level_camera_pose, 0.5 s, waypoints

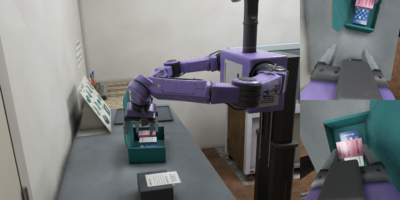R -43 514 1249, -1 91 -42, -100 1 3, 78. L -66 420 1023, -12 90 41, 99 13 1, 80. Base. Camera 624, -2 28 96, 100 6 0
R489628562499591458400501503078 L484605506488590541599513501080 B500500500

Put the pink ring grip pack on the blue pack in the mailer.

R489645562499591458400501503068
